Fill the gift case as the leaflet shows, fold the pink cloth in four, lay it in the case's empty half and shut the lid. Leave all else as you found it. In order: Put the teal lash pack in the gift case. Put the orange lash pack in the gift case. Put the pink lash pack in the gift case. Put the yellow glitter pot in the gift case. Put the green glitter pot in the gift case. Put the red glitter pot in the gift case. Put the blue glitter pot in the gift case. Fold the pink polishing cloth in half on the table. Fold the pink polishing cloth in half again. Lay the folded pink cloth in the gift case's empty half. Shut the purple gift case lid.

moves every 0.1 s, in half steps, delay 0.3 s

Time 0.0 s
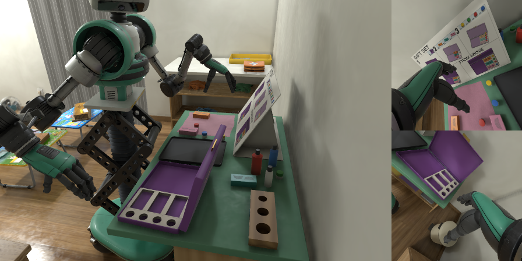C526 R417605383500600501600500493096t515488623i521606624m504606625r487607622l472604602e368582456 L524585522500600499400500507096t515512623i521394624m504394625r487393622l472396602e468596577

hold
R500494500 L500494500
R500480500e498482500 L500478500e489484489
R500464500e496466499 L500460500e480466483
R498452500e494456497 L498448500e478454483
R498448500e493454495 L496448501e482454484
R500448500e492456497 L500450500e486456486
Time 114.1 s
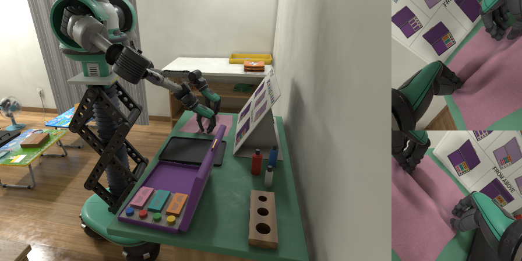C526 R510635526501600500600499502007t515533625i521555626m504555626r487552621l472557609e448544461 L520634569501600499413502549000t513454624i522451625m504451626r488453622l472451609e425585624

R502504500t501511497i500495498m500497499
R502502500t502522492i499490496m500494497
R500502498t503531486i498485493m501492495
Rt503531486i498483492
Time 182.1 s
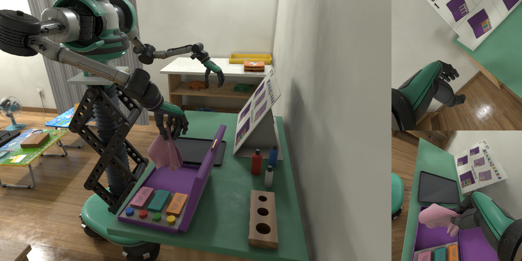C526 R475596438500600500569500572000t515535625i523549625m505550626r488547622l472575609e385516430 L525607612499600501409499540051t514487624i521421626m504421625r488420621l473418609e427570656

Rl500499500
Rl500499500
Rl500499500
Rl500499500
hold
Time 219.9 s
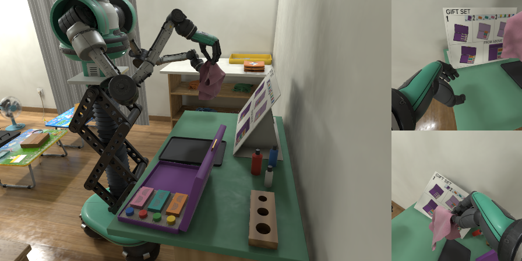C526 R517555524521596516598480493000t515541624i523552626m504551626r487547622l472549610e435569473 L517604584491579440401501515051t514486624i521421626m504421625r488420621l473418609e421572656

L500500502e525446538
Le524448531
Le525450525
Le525452521
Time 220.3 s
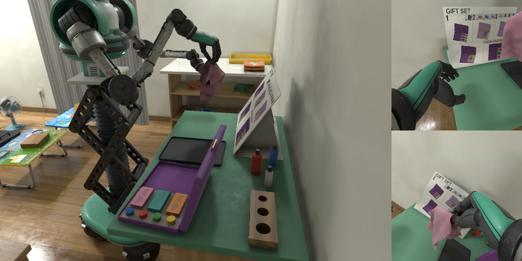C526 R517555524521596516598480493000t514540624i521552626m503551626r487547622l472549610e436569473 L517604583490579440401500516051t514486624i521421626m504421625r488420621l473418609e427561665

L500500502e524454519
Le522458515
L498500500498498500500t501497501i500502500m500502500r500502500l500501500e519462510
R500502502500508500500 L495498491494492499500t501494501i500505500m500505500r500505500l500504500e505480507
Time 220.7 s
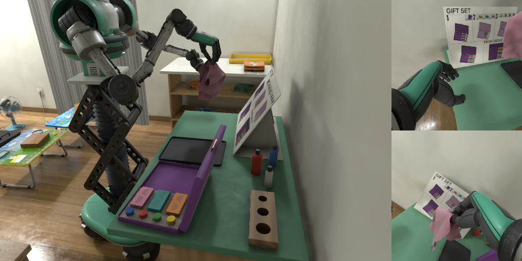C526 R517555524521596516598480493000t514540624i520552626m503551626r487547622l472549610e435569473 L517604584490579440401500516051t514486624i521421626m504421625r488420621l473418609e432550670

R501506506500516500500 L490496481490484499500i500505500m500505500
R501510510500522500500 L482496467488478496500t500495500i500505500m500505500r500505500l500504500
R502514512500528500500 L481494461485474494500t500496499m500501500l500503500
R502516512500532500500 L481494459483472494500t500499500m500501500r500501500l500501500
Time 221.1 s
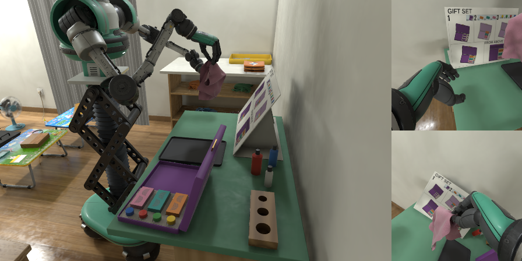C526 R517555525522596515597480489000t514540624i520552626m503551626r487547622l472549610e436569474 L516604582493577437401501512044t515482625i521424626m504424625r488423621l473421609e433546672

R502516512500532500500 L481492457480470495500t500499500r500501500l500501500
R504516513500532500500e515498526 L481492457480468495500l500501500
R504516513498532500500 L481494457481468493500
R504516513498532500500 L481494457481468493500
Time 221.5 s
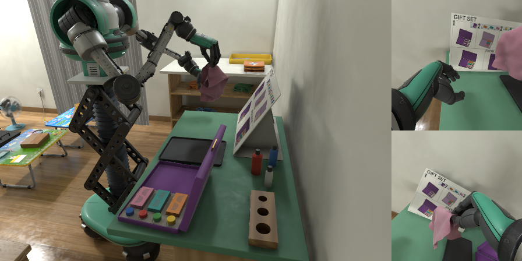C526 R517558527524596510593480469000t514540624i520552626m503551626r487547622l472549610e438570480 L513602574509570429400504492037t515479624i521428626m504427625r488427621l473424609e425559667

R502516512500532500500 L479494459480468495500
R502516514500532500500 L479494457482470496500
R504516513500532500500 L481494457483470494500e431558407
R504516513500530500500 L481494457483470494500e430546400
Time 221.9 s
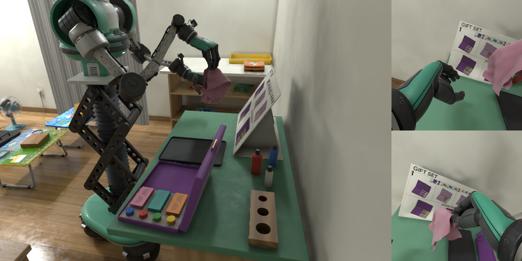C526 R518562529526596503583479448000t514540624i520552626m503551626r487547622l472549610e441570487 L510600565529558424405505468036t515478625i521428626m504427625r488427621l473425609e411576653

R505516511500528502500 L483496460482472496500e432534399
R503510508500522500500e498506548 L486496468486476496500e448518419
R501508506500516500500e487516555 L489498476490482497500e469508446
R499506504500510500500e489510537 L494496487494490497500
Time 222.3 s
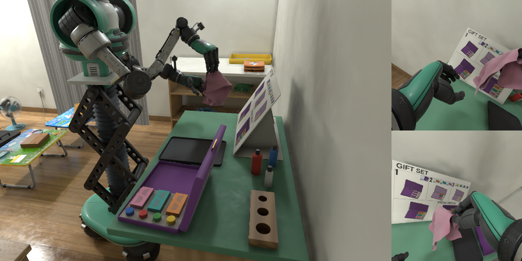C526 R519566532527596497568479430000t514540624i520552626m503551626r487547622l472549610e444569495 L506599556547546425415502448036t515478625i521428626m504427625r488428621l473425609e396586633

L499498496
hold
hold
hold
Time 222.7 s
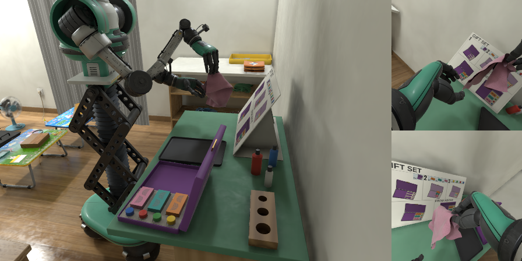C526 R519567533526596495560480423000t513540624i520552626m503551626r487547622l472549610e442572503 L505598552557541428421500438036t515478625i521428626m504427625r488428621l473425609e392587625

L498500500
hold
hold
hold
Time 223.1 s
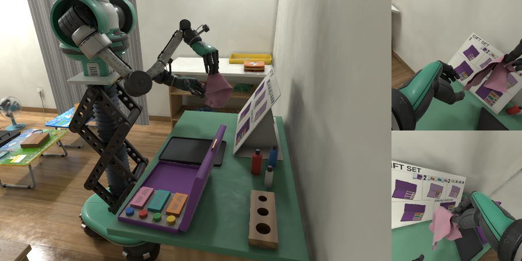C526 R519567533526596495560479423000t513540624i520552626m503551626r487547622l472549610e442572502 L505598552556541428421500438036t515478625i521428626m504427625r488428621l473425609e392587625

hold
hold
hold
hold
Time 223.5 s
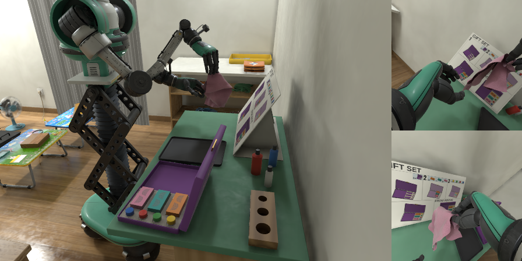C526 R519567533526596495560479423000t513540624i520552626m503551626r487547622l472549610e442572502 L505598552556541428421500438036t515478625i521428626m504427625r488428621l473425609e392587625

hold
hold
hold
hold
